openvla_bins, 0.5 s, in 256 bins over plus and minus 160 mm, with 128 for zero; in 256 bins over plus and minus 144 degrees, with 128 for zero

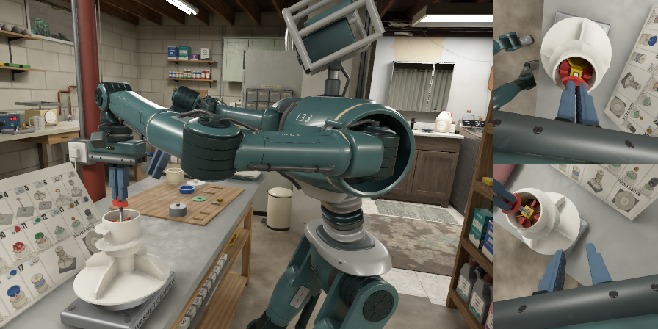R -242 21 829, -40 92 -3, -55 -22 80, 31. L -280 64 699, -4 97 22, -97 -9 22, 5. Base. Camera 507, 5 -97 -22

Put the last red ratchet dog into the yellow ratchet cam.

128 128 128 128 128 128 71 124 155 121 128 128 128 0 128 128 128
